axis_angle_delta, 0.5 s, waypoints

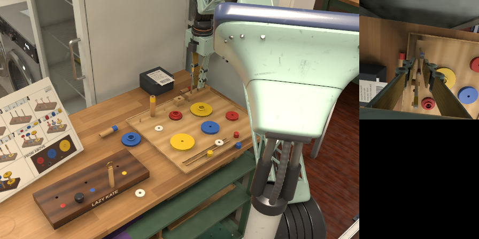R 819 -422 85, 0 0 -100, -100 -1 0, 22. Base. Camera -236 603 1012, 59 -52 -62, -64 -77 4

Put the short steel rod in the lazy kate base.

position: 0.0 0.0 0.0; gripper: 0.0
